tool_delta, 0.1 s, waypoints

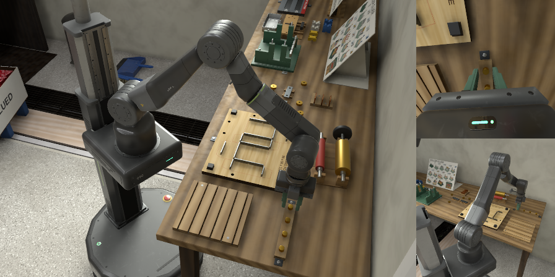R 258 1018 800, 0 100 0, 95 0 -30, 32. Base. Camera 1039, 0 68 73, 100 0 0

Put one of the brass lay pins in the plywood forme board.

R500500504500500500500 B500500500
